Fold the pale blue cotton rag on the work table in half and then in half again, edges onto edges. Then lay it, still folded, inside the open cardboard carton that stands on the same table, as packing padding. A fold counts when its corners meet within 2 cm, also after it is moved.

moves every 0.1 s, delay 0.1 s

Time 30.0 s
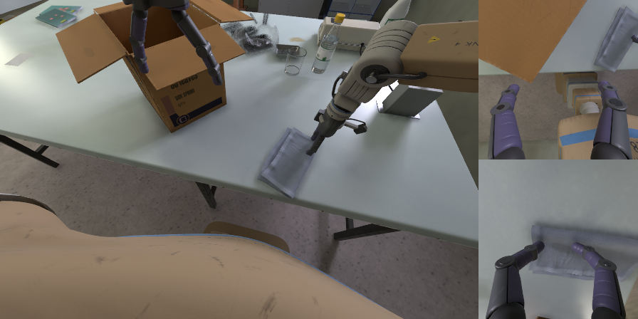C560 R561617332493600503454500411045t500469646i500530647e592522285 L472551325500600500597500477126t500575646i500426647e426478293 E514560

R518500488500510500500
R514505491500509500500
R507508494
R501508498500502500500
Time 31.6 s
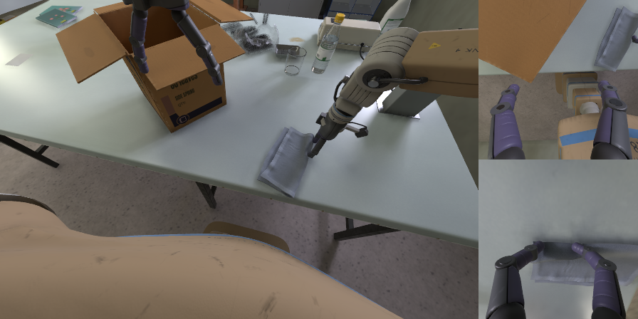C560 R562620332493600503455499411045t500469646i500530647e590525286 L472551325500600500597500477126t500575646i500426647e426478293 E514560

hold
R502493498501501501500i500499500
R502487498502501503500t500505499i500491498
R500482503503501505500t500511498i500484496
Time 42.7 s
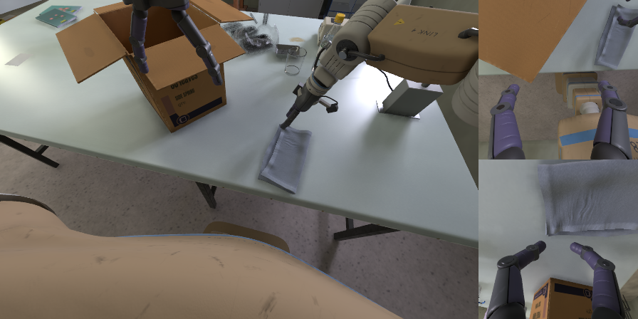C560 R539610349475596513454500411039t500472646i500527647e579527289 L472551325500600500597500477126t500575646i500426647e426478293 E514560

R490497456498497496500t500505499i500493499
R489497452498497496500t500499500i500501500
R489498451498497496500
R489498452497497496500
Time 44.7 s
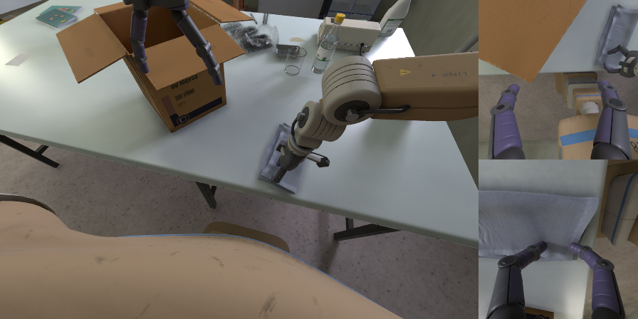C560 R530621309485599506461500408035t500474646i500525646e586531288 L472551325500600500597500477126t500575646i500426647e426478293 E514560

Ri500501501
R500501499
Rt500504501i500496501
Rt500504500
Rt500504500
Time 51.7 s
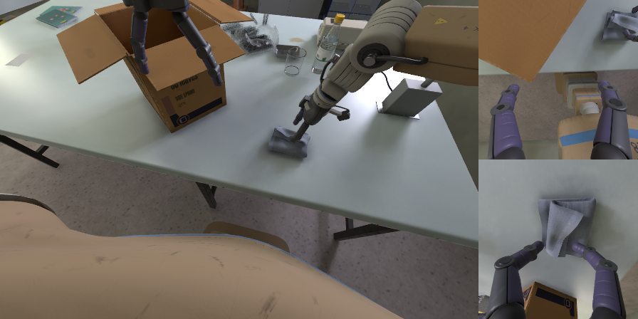C560 R545612339483596521469515406048t500467646i500532647e590525286 L472551325500600500597500477126t500575646i500426647e425478294 E514560

R502512504507499498500e503505500
R504506512505499499500
R505501516504499500500
R506498516504500501500
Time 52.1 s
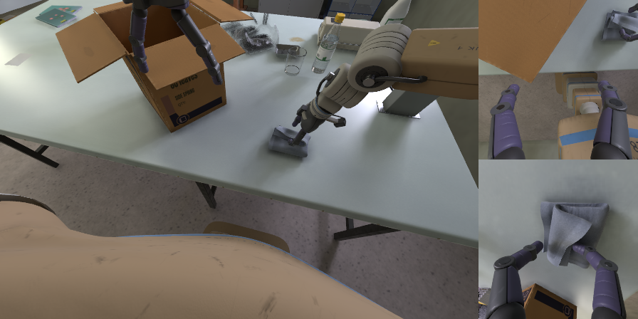C560 R546614344485595528470523407048t500467646i500532647e591526286 L472550325500600500597500477126t500575646i500426647e426478293 E514560

R506497516504500501500
R506495516505499501500
R506494516505499501500
R506493516506499502500
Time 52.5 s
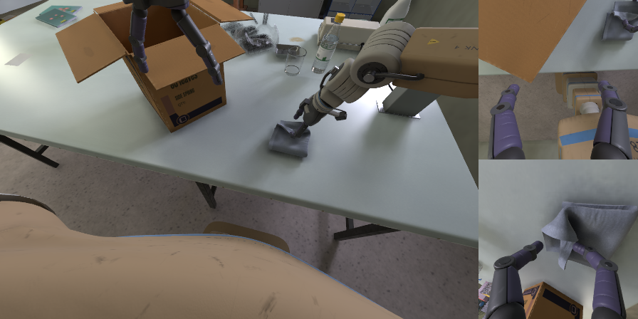C560 R548613351483593534471528409048t500467646i500532647e591527286 L472550325500600500597500477126t500575646i500426647e426478293 E514560

R506492516506499502500
R506490517506499501500
R506488515504500501500
R503484508498500501500
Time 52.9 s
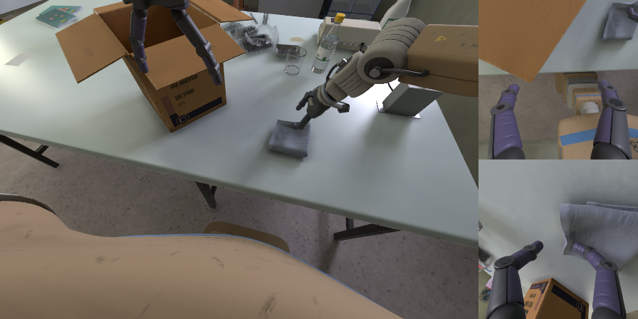C560 R551610358481590540471534410048t500467646i500532647e592527286 L472550325500600500597500477126t500575646i500426647e426478293 E514560

R499482497492501502500
R494486483487502502500
R490493471485502501500t500505500i500495500
R488498464485502500500
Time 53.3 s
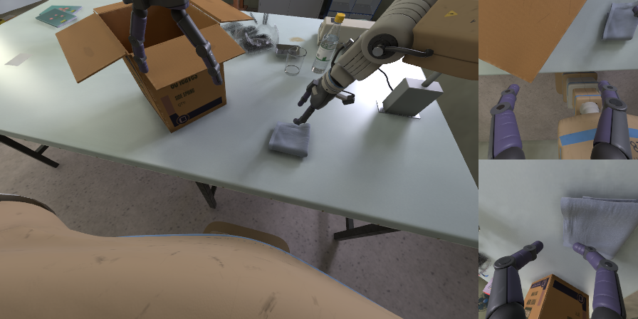C560 R549605353479594526469519407047t500468646i500532647e588524287 L472550325500600500597500477126t500575646i500426647e426478293 E514560

R488499463486502501500t500505500i500495500
R490500467487502501500t500503499i500495499
R492501473489502501500t500501500i500499500
R495500485494501500500
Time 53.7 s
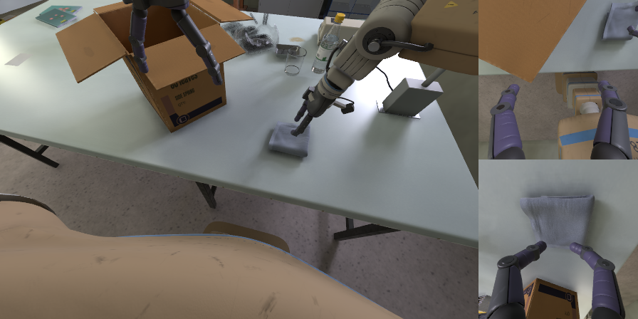C560 R544605340479597510466502406036t500473646i500526646e587523287 L472550325500600500597500477126t500575646i500426647e426478293 E514560

R498499493
hold
hold
R500506496499495499500t500501500
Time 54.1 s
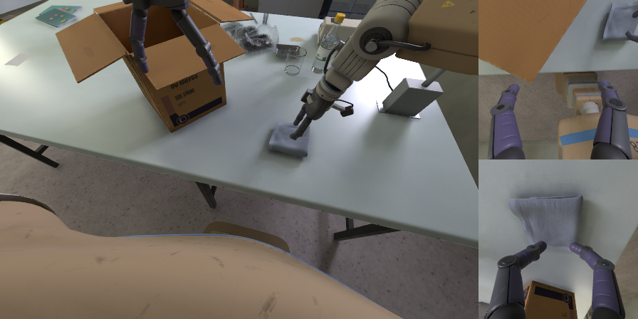C560 R544606338479597508466500406037t500473646i500527646e586522287 L472550325500600500597500477126t500575646i500426647e426478293 E514560

R499514494499490497500t500504499i500494499
R498520492499487496500t500503500i500497500
R499521492499487495500t500505499i500493499
R500519493499490496500t500499500i500501500
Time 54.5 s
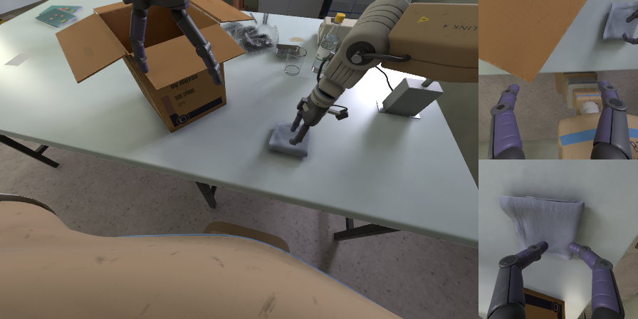C560 R544613336483599503481500402030t500476646i500523646e582526288 L472550325500600500597500477126t500575646i500426647e426478293 E514560

R500516495500495498500t500504499i500493498
R500512497t500499501i500502501
R500509498
R501504497500504500500
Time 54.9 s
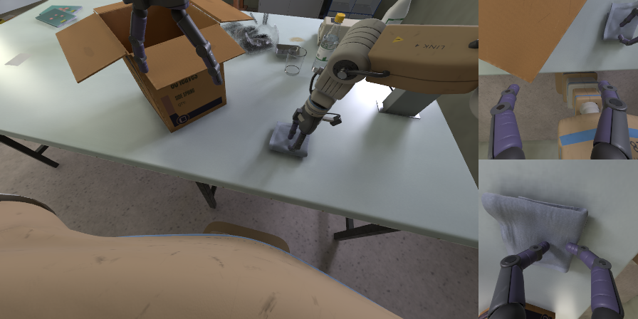C560 R543619335485599502486500401027t500477646i500521646e581529289 L472550325500600500597500477126t500575646i500426647e426478293 E514560

R501501495500510500500
R502500492500515500500i500503501
R502500491500518501500i500504501
R501499490500519501500e512501498
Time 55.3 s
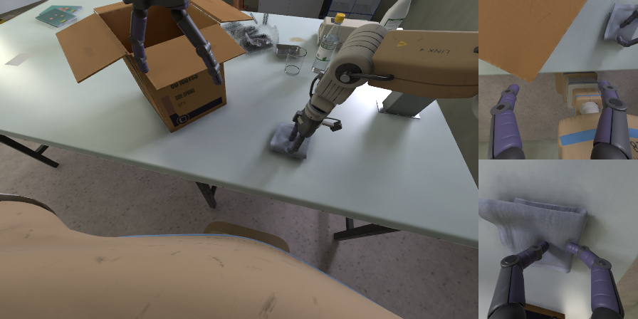C560 R544619333485599505468500405028t500477646i500521646e585530288 L472550325500600500597500477126t500575646i500426647e426478293 E514560

R501500490500519500500i500504501
R501499490500520500500t500498500i500504501
R501500490500520501500i500504501
R501499491500520500500
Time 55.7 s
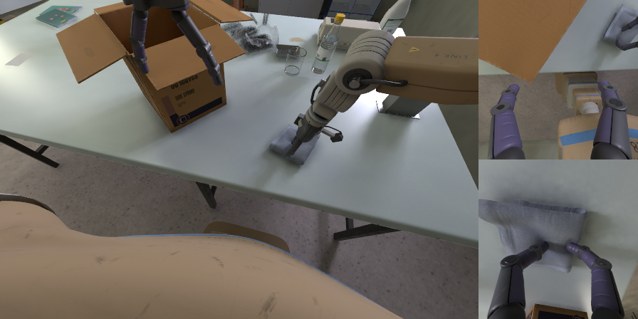C560 R544620330486599509443500418029t500476646i500522646e589531287 L472551325500600500597500477126t500575646i500426647e426478293 E514560

R500499492500519500500i500505501
R499500492499519500500
R497500492499519500500
R496499492499520499500t500499501i500503501
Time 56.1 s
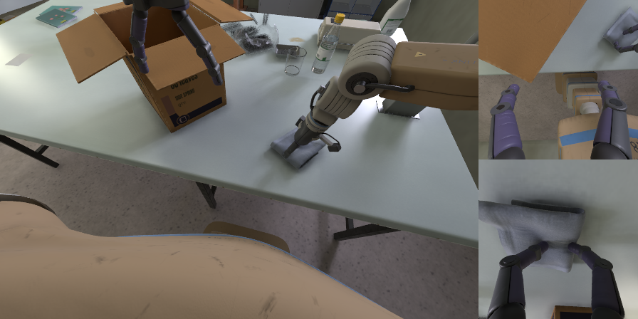C560 R544620327489599512423500436032t500476646i500524647e590532287 L472551325500600500597500477126t500575646i500426647e426478293 E514560

R495499493498519499500t500502500i500497500
R494499493497519498500t500506498i500490497
R494499494497519498500t500510497i500485495e484498505
R492499495497519499500t500507498i500490497e483493505
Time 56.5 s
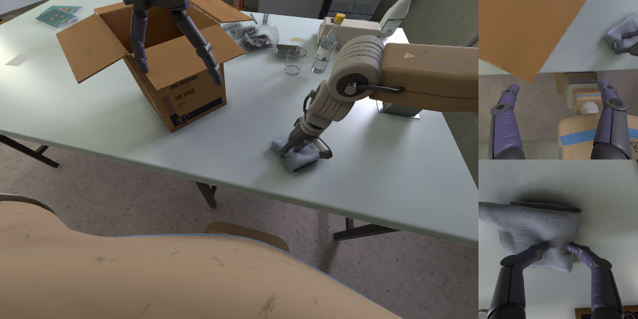C560 R542620325495599511409500459021t500480645i500517645e586532288 L472551325500600500597500477126t500575646i500426647e426478293 E514560

R492499495497519499500t500503500i500497500e482490504
R492499496497519499500e482494503
R491499496496519499500t500500501i500502502e481497504
R490499496495519500500e482499504
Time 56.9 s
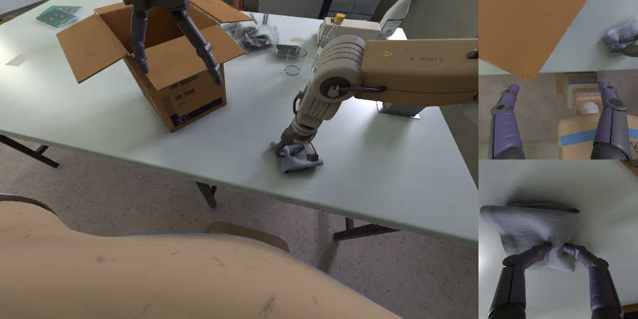C560 R538620323499600507401500486017t500482645i500515645e579529290 L472551325500600500597500477126t500575646i500426647e426478293 E514560

R490499497495518500500e481500502
R490499497495517500500e482501503
R489499497495518500500e481503502
R489499497495518501500i500501500e484503502
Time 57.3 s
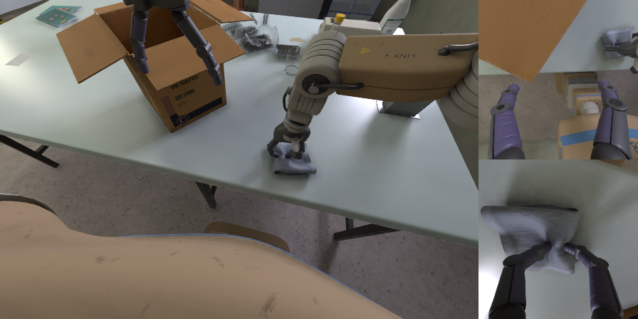C560 R534620322500600500401500511019t500481645i500517646e572529290 L472551325500600500597500477126t500575646i500426647e426478293 E514560

R489499497495518501500e483501500
R489500497495518502500
R489499498495518502500
R489500497495518502500
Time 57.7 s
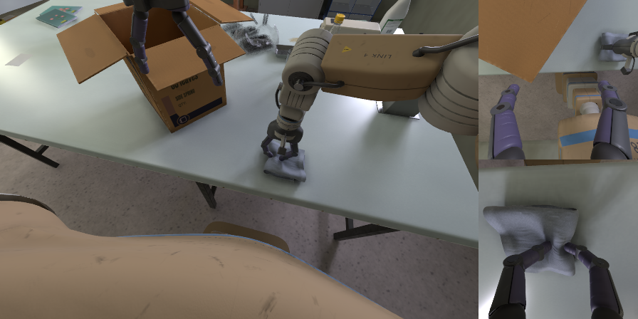C560 R529620322497600492407500537020t500481645i500517646e566531290 L472551325500600500597500477126t500575646i500426647e426478294 E514560

R489499497495518503500e491503501
R489499497495518503500t500500501e492502499
R488499497495518503500
R488499496496518504500
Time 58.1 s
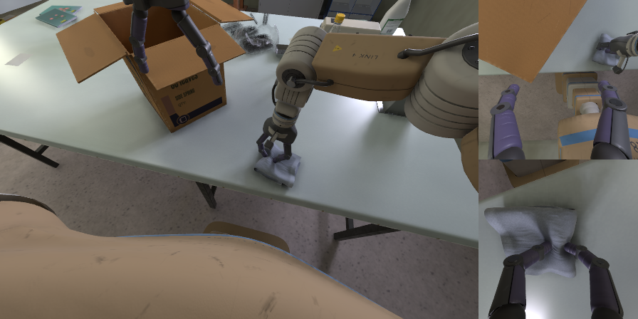C560 R524619321491599487420501560020t500481646i500518646e563532290 L472550325500600500597500477126t500575646i500426647e426478293 E514560

R488500496496518504500
R487500496496518505500e504504499
R486499496497518505500
R486499495497518505500
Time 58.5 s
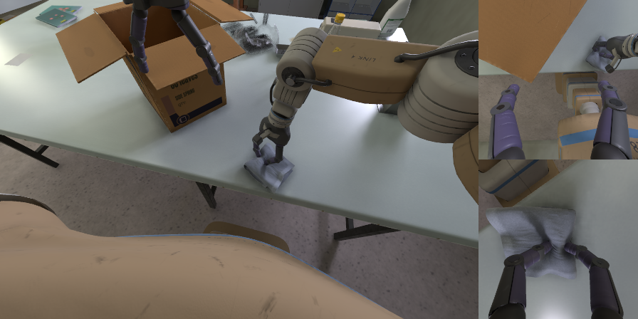C560 R518620320481597485438500579020t500481646i500518646e565534290 L472551325500600500597500477126t500575646i500426647e426478293 E514560

R484500494497518505500
R483500494497518505500
R481500494498518506500
R478500493498518506500
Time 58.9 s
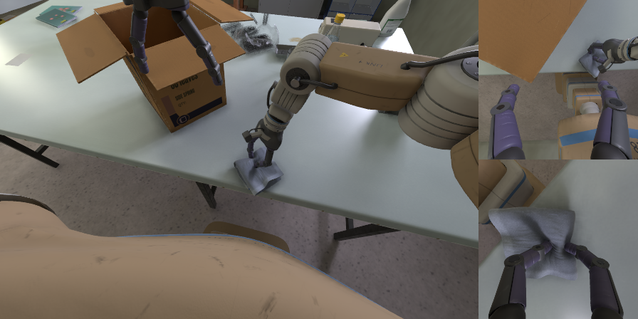C560 R510620318471595487460500592020t500481646i500518646e569539290 L472551325500600500597500477126t500575646i500426647e426478293 E514560

R476499492498518506500
R472499492499518507500
R470499491499518507500
R469500491499518507500
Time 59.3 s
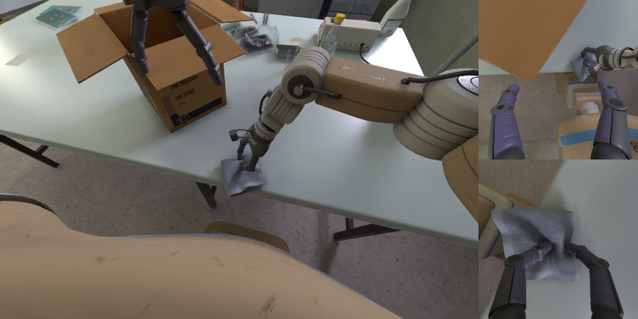C560 R499620315460591494485500599020t500481646i500518646e571545290 L472551325500600500597500477126t500575646i500426647e426478293 E514560

R469499491500518507500
R473499492500516506500
R478499493500513505500
R488500495501507503500e497512498
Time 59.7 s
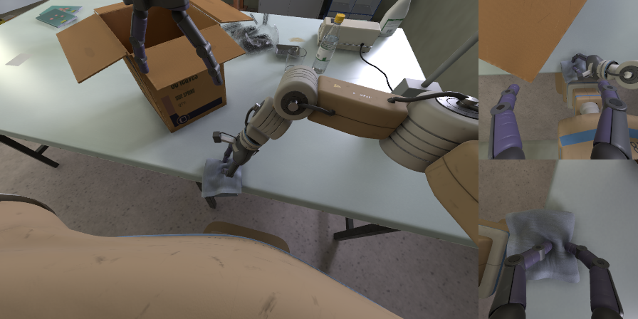C560 R487620313452588503508501600020t500481646i500518646e570552289 L472551325500600500597500477126t500575646i500426647e426478294 E514560

Re499507499
R501499499
R501499499500500500500
R501499499
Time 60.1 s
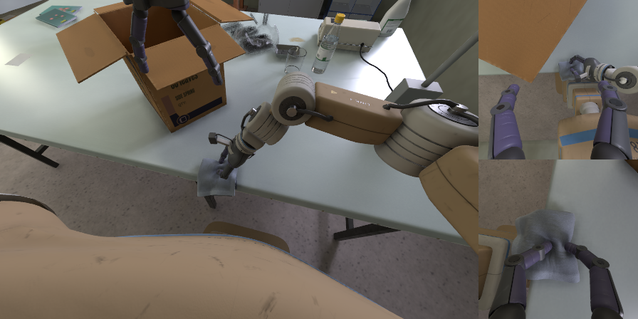C560 R486620312451587505510500599020t500481646i500518646e570553289 L472551325500600500597500477126t500575646i500426647e426478293 E514560

hold
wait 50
R501500498500505500500e500508498
R500501498500510500500i500500501e500515496
R500500498500512500500
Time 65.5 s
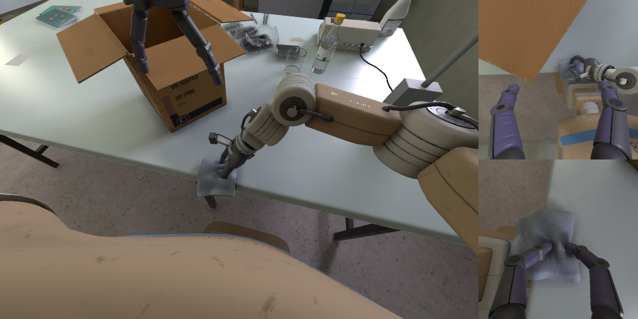C560 R486620312452587508517501599020t500481646i500518646e570556288 L472551325500600500597500477126t500575646i500426647e426478294 E514560

R500499498500511500500t500494500i500506501
R500498499501507500500t500493500i500507500e499507498
R501495499t500493500i500507500
R502490498500500499500t500492500i500508500e498500500
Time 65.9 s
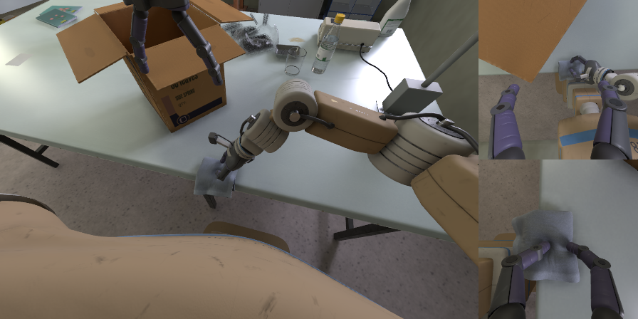C560 R487619312453587513526500596031t500476646i500523647e570559287 L472551325500600500597500477126t500575646i500426647e426478294 E514560

R504484498499498498500t500493500e496496501
R505479498499497497500t500497500i500502500e495493502
R506476498500496497500t500501500e495490503
R506477497500496497500t500503500e496489503
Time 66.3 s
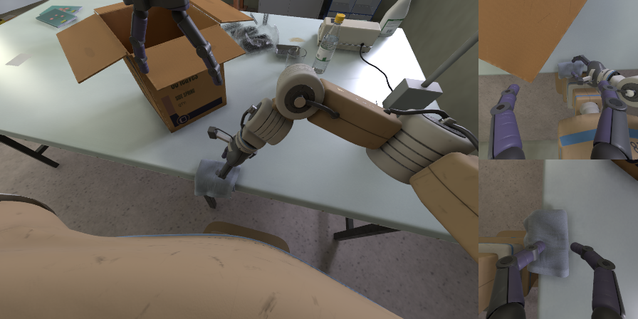C560 R488612312455589511523500597040t500471646i500528647e568556288 L472551325500600500597500477126t500575646i500426647e426478293 E514560

R505481497499497498500i500499500e496491502
R503488498i500499500
hold
hold
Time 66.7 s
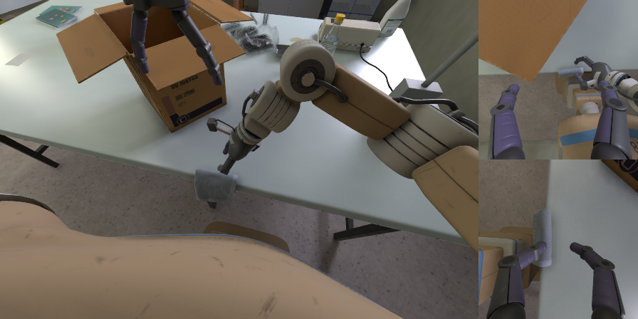C560 R490607311457590509520501598037t500473646i500527647e567554289 L472551325500600500597500477126t500575646i500426647e426478294 E514560

R501499499
hold
hold
hold
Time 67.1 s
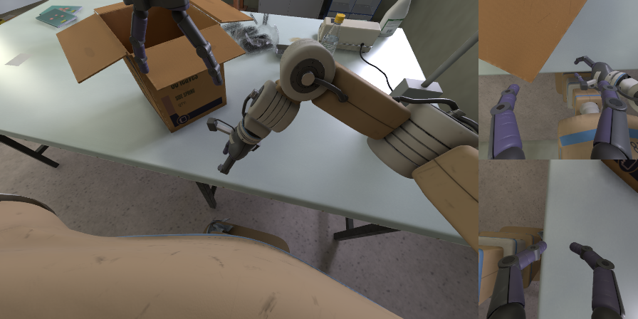C560 R490607311457590508520501598037t500473646i500527647e567554289 L472551325500600500597500477126t500575646i500426647e426478293 E514560

R502499499
hold
hold
hold
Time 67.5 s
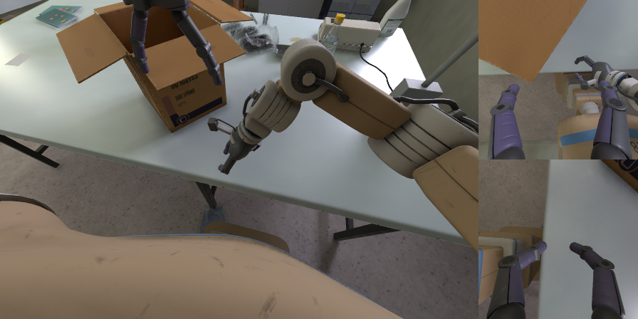C560 R490607311457590508520501598037t500473646i500527647e568554289 L472551325500600500597500477126t500575646i500426647e426478293 E514560

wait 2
E495499
E476496
E447492
E413487
E382482
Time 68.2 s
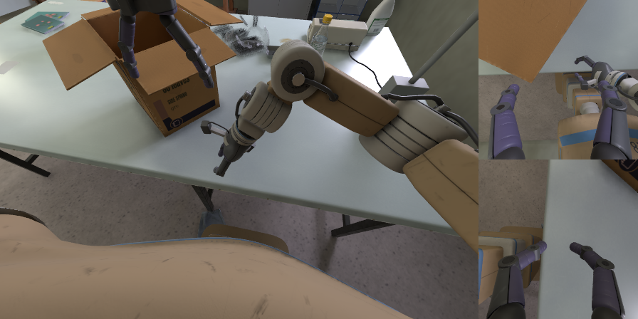C559 R481608309456590503509501600037t500473646i500527647e561554296 L462551321500600500599500488126t500575646i500426647e419479284 E507559

E358478
E344475
E342475
E351476
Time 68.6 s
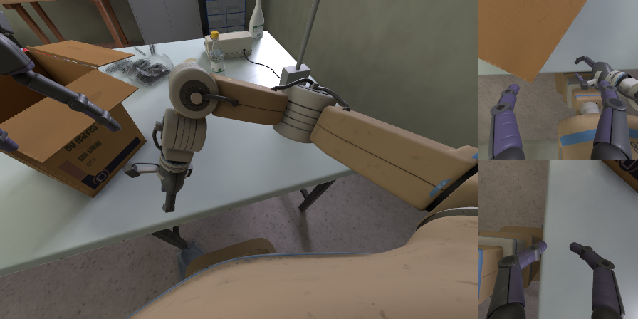C554 R443609285462590479452501588037t500473646i500527647e517556317 L420552284500600500589500545126t500575646i500426647e405480229 E474554

E369479
E396484
E431490
hold
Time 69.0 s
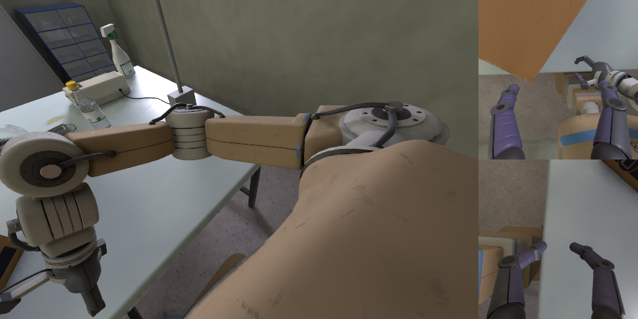C549 R424611246478590462414501551037t500473646i500527647e471557312 L405554234500600500554500584126t500575646i500426647e420482180 E443549

hold
hold
hold
hold
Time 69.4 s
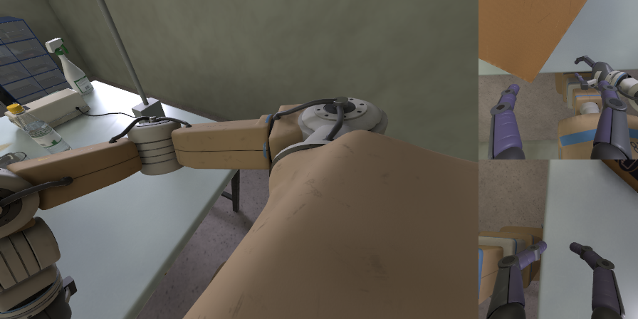C548 R423611239481590460410501543037t500473646i500527647e464557309 L405554226500600500546500589126t500575646i500426647e425482173 E438548

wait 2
E507500
E524500
E550500
E580501
E609502
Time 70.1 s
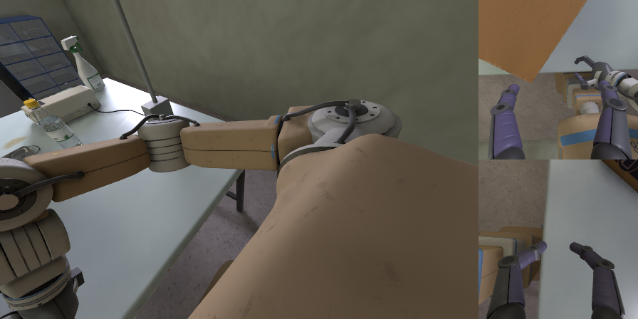C548 R425611248477590463415501553037t500473646i500527647e473557313 L405554237500600500556500583126t500575646i500426647e419482182 E445548

E633503
E654503
E667503
E674503
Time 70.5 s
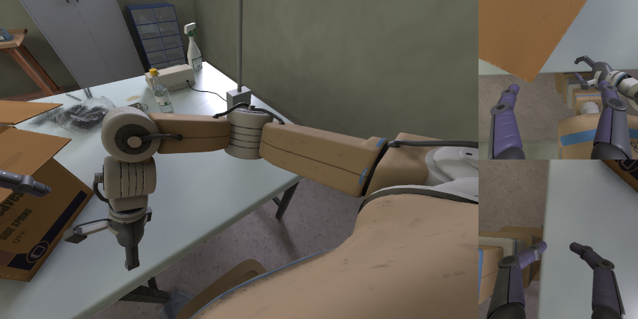C549 R445611286461590480456501590037t500473646i500527647e520557315 L422554286500600500591500541126t500575646i500426647e405482232 E476549

E674503
E667503
E651503
E630503
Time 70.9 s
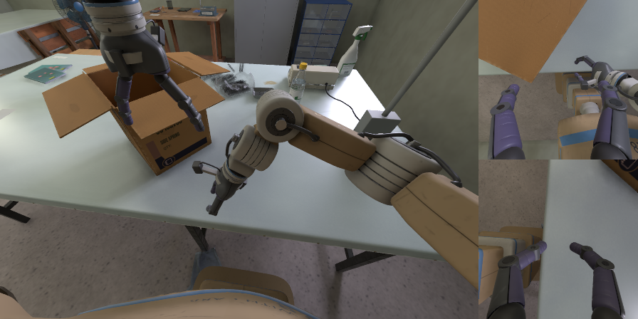C550 R495610310457590511526501596037t500473646i500527647e571557282 L478554325500600500596500471126t500575646i500426647e430481296 E517549

E605502
E575501
hold
hold
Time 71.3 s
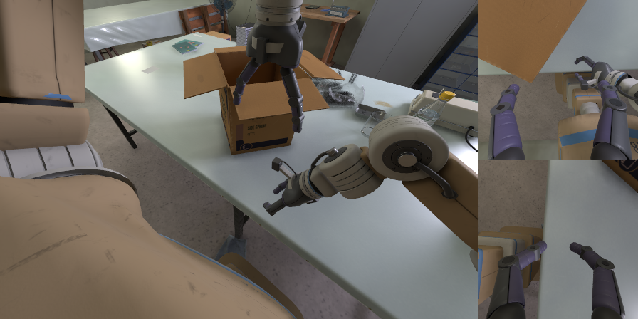C550 R528610305466590528565501576037t500473646i500527647e585557248 L519554326500600500574500433126t500575646i500426647e463481320 E542550

hold
hold
hold
hold
hold
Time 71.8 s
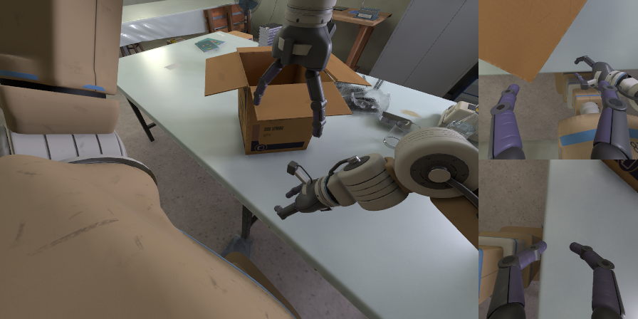C550 R531610304467590529568501574037t500473646i500527647e586557244 L523554325500600500571500430126t500575646i500426647e467481321 E545550

R508494491501496500500e512492495 L494498496500495500500e497498498
R517488482501491500500e525484488 L489497493499490501500e491496497
R525484474501487500500e535475481 L484496491499485501500
R529482470501484501500e537471476 L482497491499483502500
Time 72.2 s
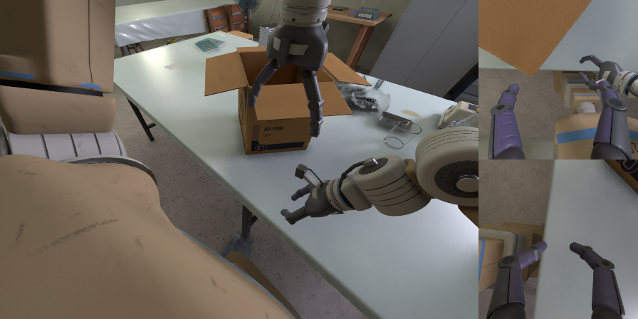C550 R537607298465590527559499580037t500473646i500527647e595551240 L519553323499600499580500440126t500575646i500426647e463480321 E545550

R532482468500482501500e536468471 L482500493498482502500
R533481466500481501500e533465469 L483503494498482502500t500495500i500506500e489503506
R534482465500481501500e529465467 L485505495498482502500t500488500i500512500e490504507
R533483465500481502500e523473469 L486506496498482502500t500488500i500512500e492505508
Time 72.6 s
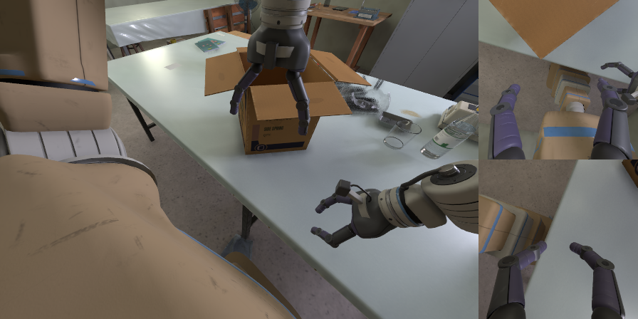C550 R551600285458589518537499593037t500473646i500527647e609537227 L512554321497600496593501462120t500569646i500432647e457481324 E545550

R534483465500481502500e519476469 L487507498497482502500t500490500i500511500
R533484466499481502500e513475473 L487508499497483502500t500493500i500511500
R533483466499481501500e509472475 L487508498498483502500t500495500i500511500
R533484466499481501500e506473477 L486509498498482502500t500495500i500511500
